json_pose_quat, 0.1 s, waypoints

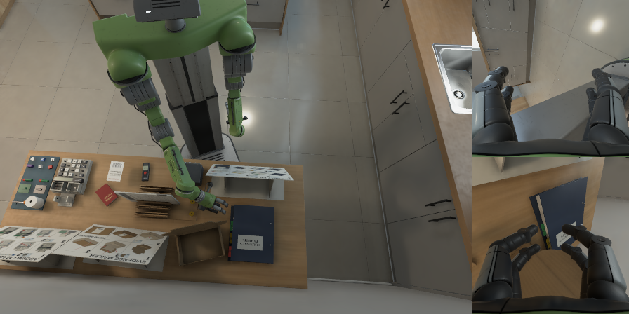R 528 -47 912, 43 48 -77, 43 63 64, 37, tips 18 -26 147, 18 26 146, -18 26 147, -18 -27 147. L -102 225 698, -81 13 -57, 57 -2 -82, 126, tips 19 74 147, 18 -74 146, -18 -74 147, -18 74 147. Base. Camera 762 -50 2199, -34 12 -93, 34 94 0
{"right": {"position": [0.528, -0.047, 0.912], "rotation": [0.138, 0.290, 0.894, 0.313], "gripper": 0.037, "thumb": [0.018, -0.026, 0.147], "index": [0.018, 0.026, 0.146], "middle": [-0.018, 0.026, 0.147], "ring": [-0.018, -0.027, 0.147]}, "left": {"position": [-0.102, 0.225, 0.698], "rotation": [0.361, -0.655, -0.598, 0.288], "gripper": 0.126, "thumb": [0.019, 0.074, 0.147], "index": [0.018, -0.074, 0.146], "middle": [-0.018, -0.074, 0.147], "ring": [-0.018, 0.074, 0.147]}, "base": [0.000, 0.000, 0.000]}

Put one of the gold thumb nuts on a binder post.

{"right": {"position": [0.523, -0.053, 0.904], "rotation": [0.119, 0.267, 0.914, 0.280]}, "left": {"position": [-0.103, 0.226, 0.697], "thumb": [0.018, 0.074, 0.147], "ring": [-0.018, 0.074, 0.146]}}
